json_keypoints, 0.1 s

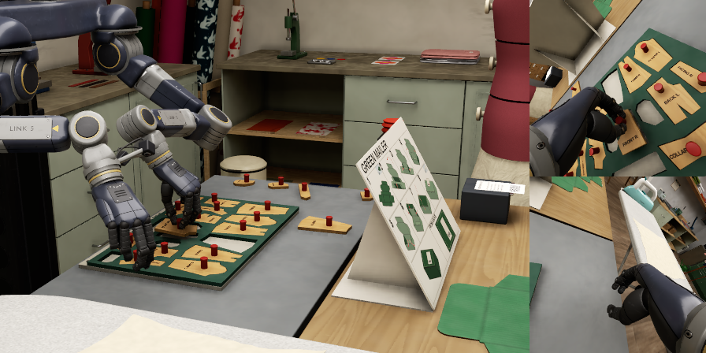R 462 -379 112, 0 0 -100, 87 -50 0, 30, tips 15 24 124, 24 69 125, 6 69 125, -10 40 66, -22 39 60. L 372 -37 53, -9 11 -99, -100 2 9, 7, tips 16 -34 124, 24 -56 126, 6 -55 125, -10 -41 62, -21 -39 57. Base. Camera 1099 -1389 612, -35 89 -29, 93 36 -1
{"right": {"points": [461.9, -378.7, 232.0, 439.9, -366.1, 112.1, 483.4, -391.2, 112.0], "thumb": [15.2, 23.7, 124.0], "index": [23.7, 69.1, 125.4], "middle": [6.2, 68.8, 125.3], "ring": [-10.0, 40.1, 65.6], "little": [-21.6, 39.3, 59.6]}, "left": {"points": [382.3, -50.3, 171.5, 358.5, -36.5, 53.9, 385.3, -37.1, 51.5], "thumb": [15.7, -33.5, 124.4], "index": [23.9, -55.7, 126.0], "middle": [5.9, -55.2, 125.3], "ring": [-10.0, -41.0, 62.2], "little": [-21.1, -39.2, 56.6]}, "base": [0.0, 0.0, 0.000]}

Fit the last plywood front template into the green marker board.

{"right": {"points": [461.9, -379.2, 231.7, 439.8, -366.6, 111.8, 483.5, -391.7, 111.7], "thumb": [15.3, 23.8, 124.1], "index": [23.7, 69.0, 125.4], "middle": [6.1, 68.9, 125.3], "ring": [-10.0, 40.0, 65.3], "little": [-21.4, 39.3, 59.7]}, "left": {"points": [382.2, -47.0, 169.2, 361.9, -35.6, 51.1, 381.8, -36.6, 49.3], "thumb": [16.7, -37.6, 123.4], "index": [23.0, -51.8, 124.8], "middle": [5.9, -54.1, 124.3], "ring": [-10.2, -40.3, 62.8], "little": [-20.6, -39.2, 56.6]}}
